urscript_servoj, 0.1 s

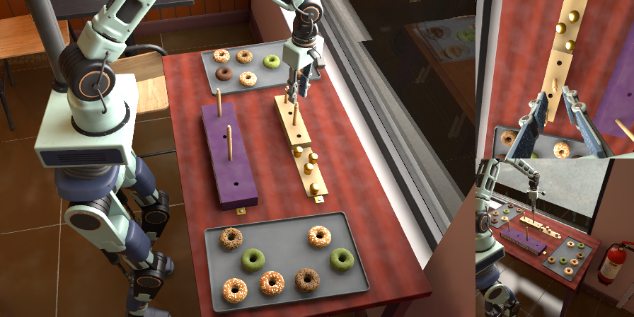R joints -29 41 -21 90 17 53 53, 560 133 159, 0 0 -100, -78 -63 0, 30. Torso joints 436. Base. Camera 359 -908 1113, 2 64 -76, 100 -4 -1
servoj([-0.5009, 0.7072, -0.3663, 1.5656, 0.2926, 0.9274, 0.9286])
rq_move(200)
set_torso([0.436])
set_base([0.000, 0.000, 0.0000])

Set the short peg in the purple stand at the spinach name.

servoj([-0.5001, 0.7153, -0.3628, 1.5743, 0.2960, 0.9090, 0.9263])
